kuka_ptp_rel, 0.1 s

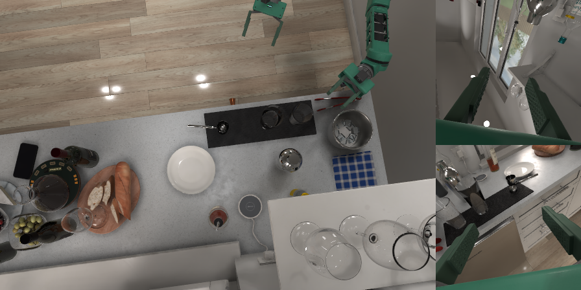R joints -7 -30 68 106 136 96 -19, 514 -240 1106, 89 -16 -42, -18 -98 0, 104. L joints -4 4 80 28 87 -39 -56, 726 50 1177, 78 -60 19, 61 79 -2, 56. Torso joints 187. Base. Camera 1071 -304 2282, -11 -2 -99, -16 99 0

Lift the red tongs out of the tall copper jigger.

R: PTP_REL {A1 -0.02, A2 0.11, A3 0.19, A4 -0.13, A5 -0.11, A6 0.23, A7 -0.13}
L: PTP_REL {A1 0.99, A2 1.70, A3 -0.49, A4 -1.00, A5 0.34, A6 -6.28, A7 2.14}
SET_torso({t1 -1.3})
